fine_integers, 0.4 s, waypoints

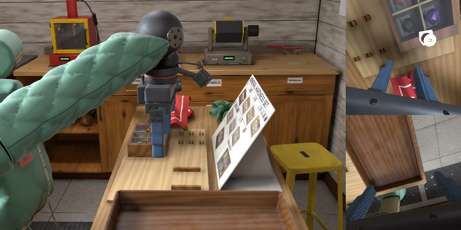R 632 -377 315, 0 0 -100, 0 -100 0, 110. L 551 397 121, 0 0 -100, -88 48 0, 40. Camera 730 -1106 628, -10 94 -34, 100 10 -1
63160,-37668,31506,31396,-1,-35,11000,55149,39725,12145,16010,-26991,-24,3976

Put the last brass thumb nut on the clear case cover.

63146,-37653,31527,31396,-12,-23,11000,61436,42719,9479,19526,-24604,86,4185
